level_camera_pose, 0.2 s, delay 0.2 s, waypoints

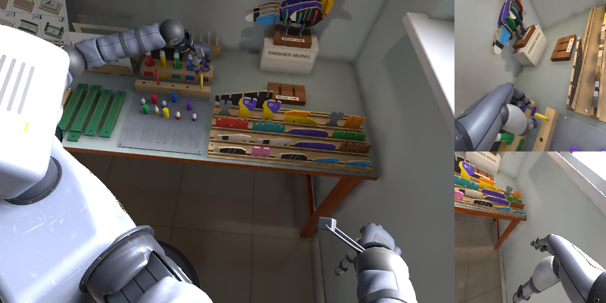R 325 655 184, 0 100 0, 69 0 72, 96, tips 15 -12 123, 21 106 124, 4 106 125, -13 107 122, -28 104 102. L -45 737 842, 0 100 1, -69 0 -72, 8, tips 15 -30 125, 15 -64 126, 6 -43 74, -10 -40 66, -21 -39 59. Base. Camera 1649, 5 83 55, 100 -6 0
R581664296500600500569500572096t500500500i500500500m500500500r500500500l500500500 L489684460500600501431500428008t500500500i500500500m500500500r500500500l500500500 B500500500

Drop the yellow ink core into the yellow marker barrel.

L489689460500600500431500428003t500495500i501506500 B500500499
